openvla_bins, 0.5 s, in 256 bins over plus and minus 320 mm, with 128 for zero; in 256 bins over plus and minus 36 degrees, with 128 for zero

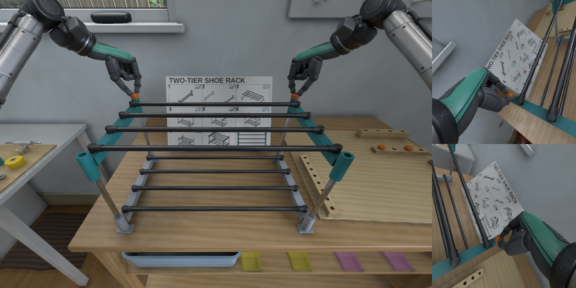R 239 -158 528, -5 77 63, -64 -51 57, 0, tips 15 37 124, 16 58 125, 7 44 65, -10 41 58, -21 40 53. L -245 -159 527, 10 76 64, -64 54 -54, 0, tips 16 -36 124, 16 -58 125, 6 -44 69, -10 -41 61, -21 -40 56. Base. Head 0 27. Camera 471, 0 -81 -59

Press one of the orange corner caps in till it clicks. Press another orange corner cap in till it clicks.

125 123 106 127 129 129 58 127 117 130 127 139 130 128 128 131 128 128 131 128 128 130 132 122 106 125 126 129 57 128 135 129 127 121 129 128 128 130 128 128 129 128 128 130 128 128 128 128 128
